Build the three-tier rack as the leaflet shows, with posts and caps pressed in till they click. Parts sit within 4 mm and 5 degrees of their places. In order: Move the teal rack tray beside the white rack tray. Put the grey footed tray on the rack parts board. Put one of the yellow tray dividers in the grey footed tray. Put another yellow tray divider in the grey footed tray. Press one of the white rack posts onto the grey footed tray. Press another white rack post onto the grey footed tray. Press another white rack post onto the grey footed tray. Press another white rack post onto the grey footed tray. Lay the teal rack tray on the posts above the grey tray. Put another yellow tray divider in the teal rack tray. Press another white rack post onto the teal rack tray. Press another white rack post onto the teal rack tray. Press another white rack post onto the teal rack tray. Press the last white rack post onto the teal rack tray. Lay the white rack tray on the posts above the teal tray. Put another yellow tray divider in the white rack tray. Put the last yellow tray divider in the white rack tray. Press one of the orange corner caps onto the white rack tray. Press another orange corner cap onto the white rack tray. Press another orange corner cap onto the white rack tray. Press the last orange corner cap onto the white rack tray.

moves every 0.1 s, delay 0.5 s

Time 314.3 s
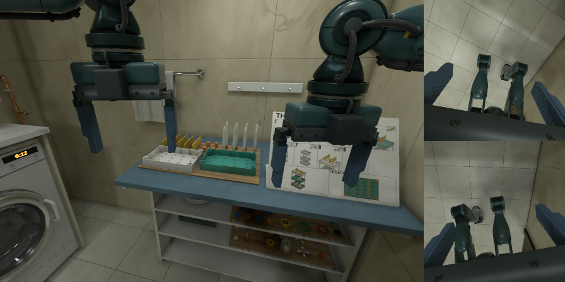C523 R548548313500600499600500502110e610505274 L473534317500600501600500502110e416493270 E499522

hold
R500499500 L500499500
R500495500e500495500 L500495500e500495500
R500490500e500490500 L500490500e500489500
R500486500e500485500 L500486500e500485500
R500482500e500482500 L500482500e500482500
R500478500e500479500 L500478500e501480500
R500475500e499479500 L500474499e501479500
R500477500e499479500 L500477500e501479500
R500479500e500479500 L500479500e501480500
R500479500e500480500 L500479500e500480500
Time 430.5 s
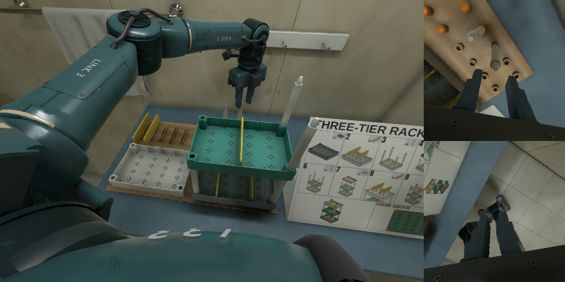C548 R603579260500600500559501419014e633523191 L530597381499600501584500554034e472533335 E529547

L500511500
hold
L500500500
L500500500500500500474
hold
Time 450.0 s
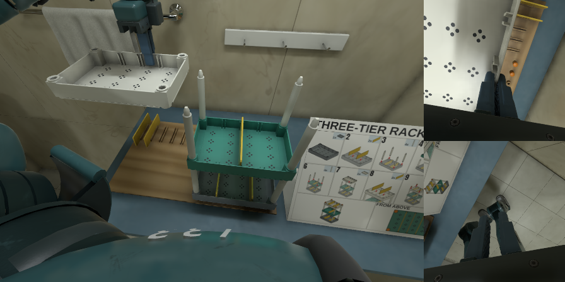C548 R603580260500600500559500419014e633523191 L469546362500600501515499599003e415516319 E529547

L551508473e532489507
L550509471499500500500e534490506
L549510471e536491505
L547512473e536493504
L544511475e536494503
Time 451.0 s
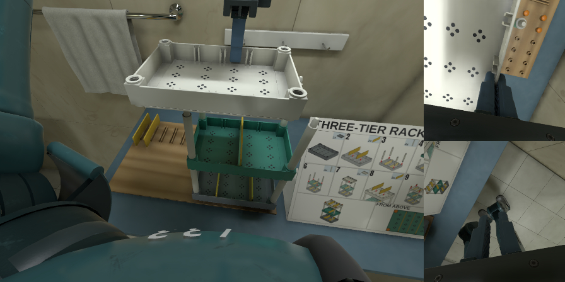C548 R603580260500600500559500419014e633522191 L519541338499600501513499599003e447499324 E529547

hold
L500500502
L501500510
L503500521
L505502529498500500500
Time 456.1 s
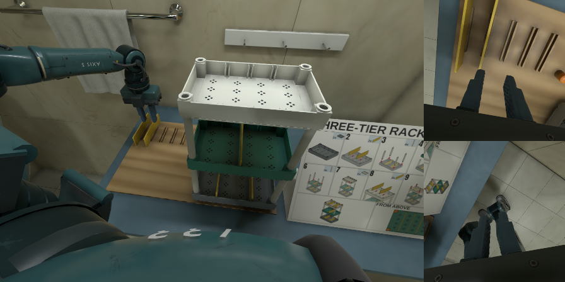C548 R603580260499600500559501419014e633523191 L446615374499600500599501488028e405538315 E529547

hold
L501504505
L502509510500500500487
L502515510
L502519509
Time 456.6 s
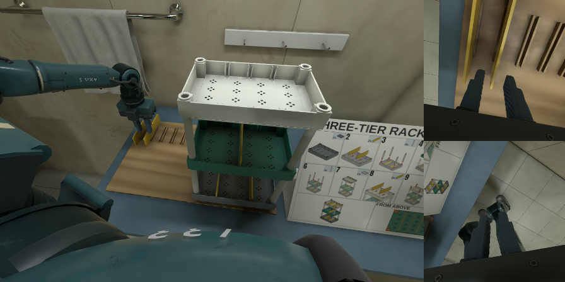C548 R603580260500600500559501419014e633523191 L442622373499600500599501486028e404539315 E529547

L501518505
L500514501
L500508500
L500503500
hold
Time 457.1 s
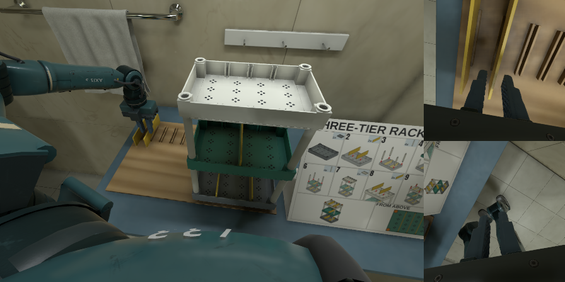C548 R603580260500600500559501419014e633523191 L442627377499600500599501486015e408541319 E529547

L500500500501500500485
hold
L500499500500500500500
hold
L500500500
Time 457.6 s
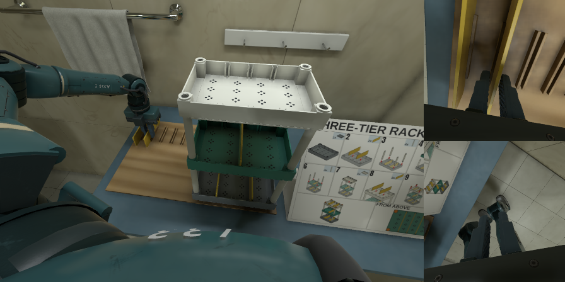C548 R603580260500600500559501419014e633523191 L442632377499600500599501486015e410542320 E529547

hold
hold
L500491500
L501480500
L505465498
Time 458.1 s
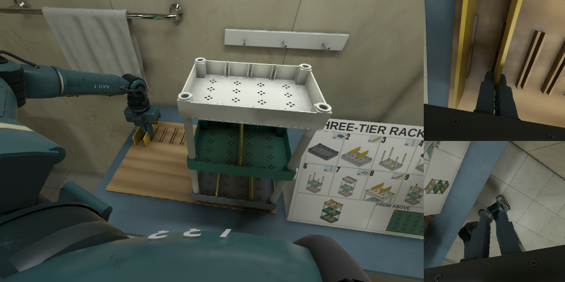C548 R603580260500600500559501419014e633523191 L442632377499600500599501486004e410542320 E529547

L510453497
L515446494e494486494
L520443492e497483496
L523441491
L525441489
L527442488
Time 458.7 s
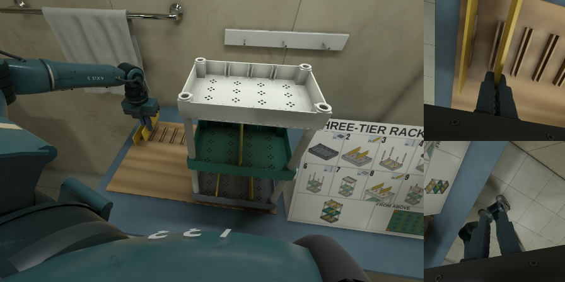C548 R603580260500600500559500419014e633523191 L445618377499600501599501486003e406539317 E529547

L528444488
L529444487
L530445485
L530447484e518477508
L531448483e521473507
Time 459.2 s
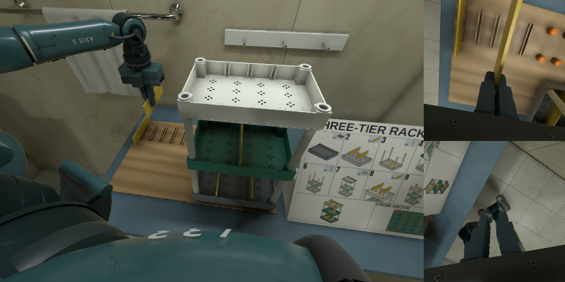C548 R603580260500600500559500419014e633523191 L456589372500600501599500487003e406532316 E529547

L533449481
L534451479
L536454477e528470503
L539458474e528460495
L543464468e529460492
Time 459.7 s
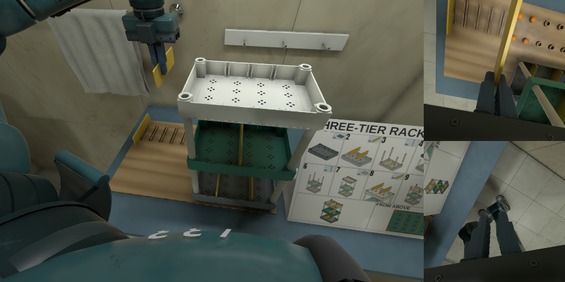C548 R603580260500600500559500419014e633522191 L473557364500600501599500487003e413522320 E529547

L544473464e530470494
L546487461e530479497
L547500460e531485499
L546510460e531489500
L545516462e532492500
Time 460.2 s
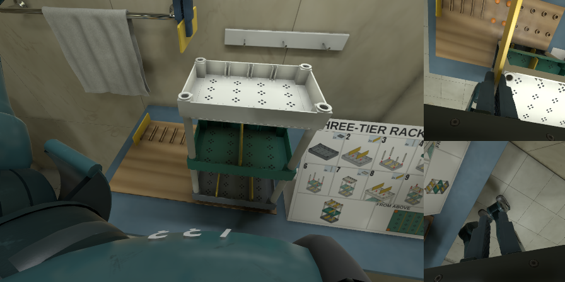C548 R603580260500600500559500419014e633523191 L496530349500600501599500487003e431500321 E529547

L539517469e530495499
L533516476e527497499
L525513483
L517510488
L509506494
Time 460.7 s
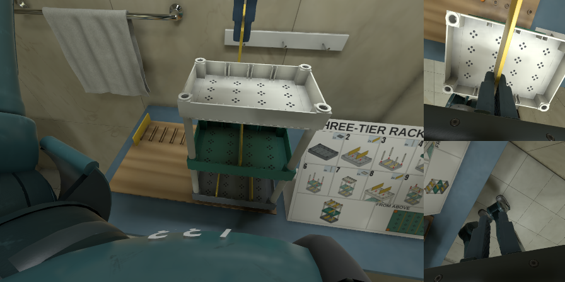C548 R603580260500600500559500419014e633523191 L520529329500600501599500487003e446493320 E529547

L503501499
hold
hold
L501504500
L501508499
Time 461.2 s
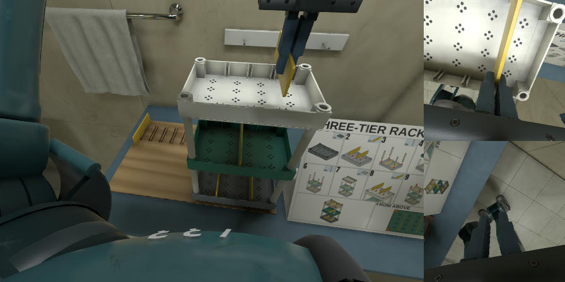C548 R603580260500600500559500419014e633523191 L534536319500600501599500486003e459491319 E529547

L501510499
L500510500
L500512500
L500513500
L499513500
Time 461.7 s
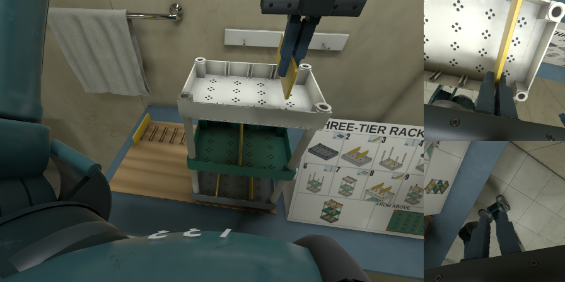C548 R603580260500600500559501419014e633523191 L535537319501600501599499486003e460491320 E529547

L500513500
L500511500
L500508500
L500504500
hold
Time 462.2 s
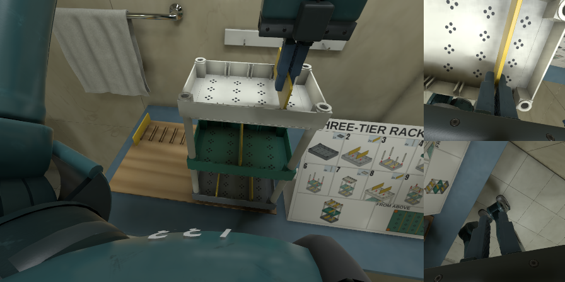C548 R603580260500600500559501419014e633523191 L535544318501600501599499486003e460494322 E529547

hold
L500500500500500501511
hold
L500500500500500500500
hold
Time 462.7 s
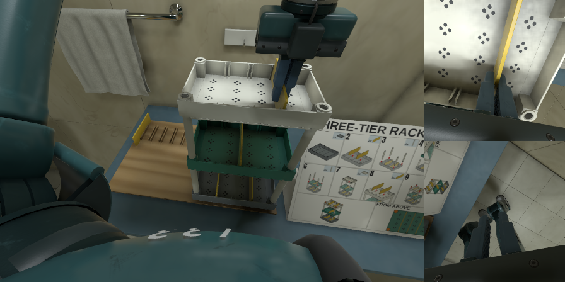C548 R603580260500600500559501419014e633523191 L535548318501600501599499486003e460495323 E529547

hold
hold
L500492500500500500514e500494496
L500482501
L499471504
L496465510
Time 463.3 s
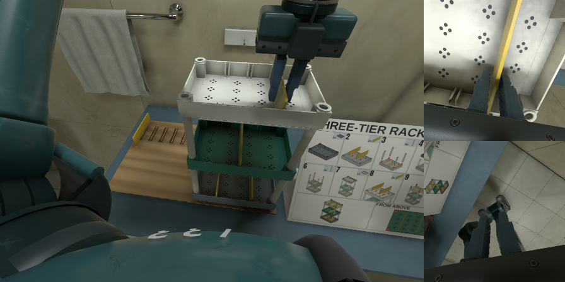C548 R603580260500600500559501419014e633523191 L535548318500600501599500486014e460495323 E529547

L489466525
L482474539e488500500
L475488549e483506504
L470503552e480512508
L466514550e477517510
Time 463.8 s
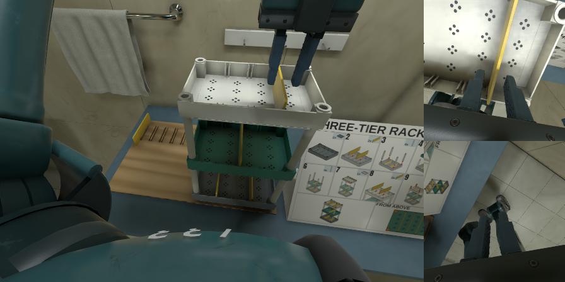C548 R603580260500600500559501419014e633523191 L535539320500600501599500486028e460492321 E529547

L464522546e475518509
L463528541e474519507
L463531537e473520506
L461534532e472522505
L460537528e471522502
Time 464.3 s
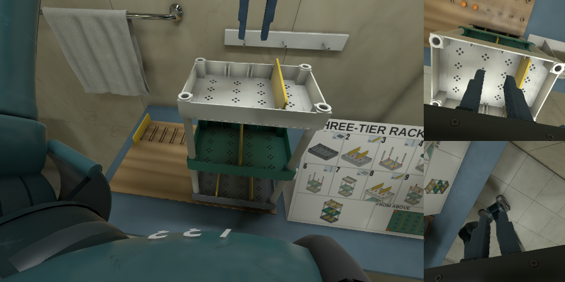C548 R603580260500600500559501419014e633523191 L521531343500600500599500487028e453494322 E529547

L459541524500500500500e470523500
L459541520e470523498
L459542516e471522496
L458544514e471522493
L458544511
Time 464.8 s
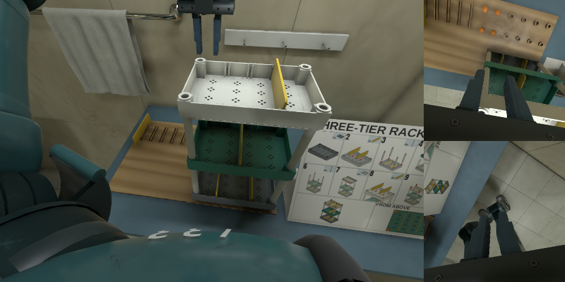C548 R603580260499600500559501419014e633523191 L497551366500600500599500487028e435508326 E529547

L457544508
L457544505
L457546503
L458546501
L458545499
